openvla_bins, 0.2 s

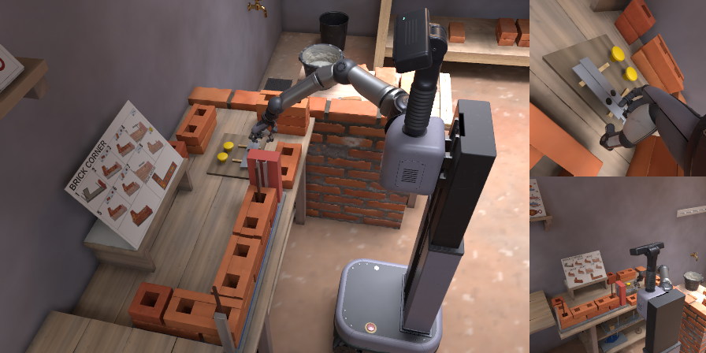R -8 -140 1902, 23 70 68, -95 0 33, 23, tips 13 15 91, 13 64 92, 5 36 63, -8 34 55. Base. Camera 1344, -7 -69 -72

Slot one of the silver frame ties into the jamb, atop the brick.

130 127 127 128 128 128 74 128 128 128 128 128 128 128 128 128 128 128 128 139 136 128
